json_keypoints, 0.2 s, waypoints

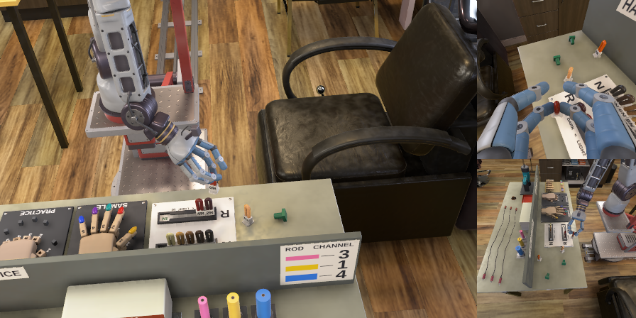R 662 268 110, 28 68 -68, 93 -37 1, 21, tips 18 -18 147, 18 18 146, -18 10 144, -18 -9 144. Camera 1620 322 1077, -72 1 -69, 6 100 -5
{"arm": {"points": [628.7, 186.0, 191.5, 642.9, 275.3, 110.0, 680.7, 260.3, 110.2], "thumb": [18.3, -18.5, 146.9], "index": [18.4, 18.2, 146.1], "middle": [-18.4, 9.7, 144.2], "ring": [-18.4, -9.3, 143.9]}}

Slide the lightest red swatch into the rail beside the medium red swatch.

{"arm": {"points": [652.6, 127.4, 192.2, 652.8, 217.8, 110.6, 693.1, 208.9, 111.2], "thumb": [18.3, -18.4, 146.6], "index": [18.4, 18.5, 146.2], "middle": [-18.4, -1.7, 138.7], "ring": [-18.4, 2.0, 138.4]}}
